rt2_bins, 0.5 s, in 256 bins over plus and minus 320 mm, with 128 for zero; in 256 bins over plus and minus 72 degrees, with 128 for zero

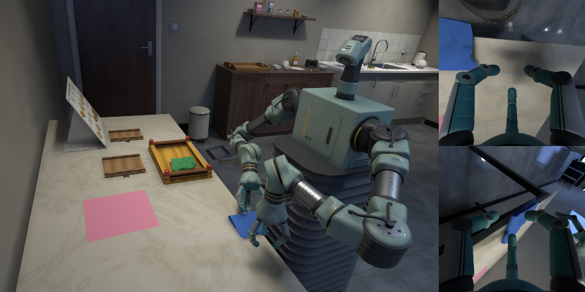R 326 -22 13, 31 73 -60, 23 56 80, 52, tips 0 -34 147, 29 17 147, -29 17 147. L 399 178 70, 0 1 -100, -55 83 1, 50, tips 0 33 146, 28 -16 147, -29 -16 146. Base. Camera 867 716 693, -42 -80 -43, -90 42 9

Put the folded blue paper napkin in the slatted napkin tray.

0 128 137 128 128 128 128 186 128 131 128 125 126 128 131 126 128 128 128 128 128 128 128 165 128 128 128 128 128 128 128 128 128 128 128 128
